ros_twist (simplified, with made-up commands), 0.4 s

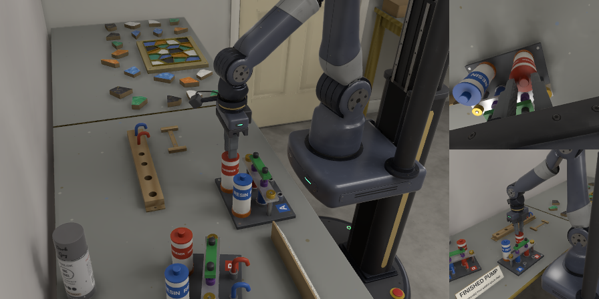R 389 60 132, 0 0 -100, -1 -100 0, 23. Base. Camera 701 975 808, -25 -78 -57, -96 30 2

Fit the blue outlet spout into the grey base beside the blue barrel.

twist: {linear: {x: 0.068, y: -0.106, z: 0.041}, angular: {x: -0.01, y: -0.03, z: 0.00}}
gripper: {position: 0.023}
cmd_vel: {linear: {x: 0.000, y: 0.000}, angular: {z: 0.000}}
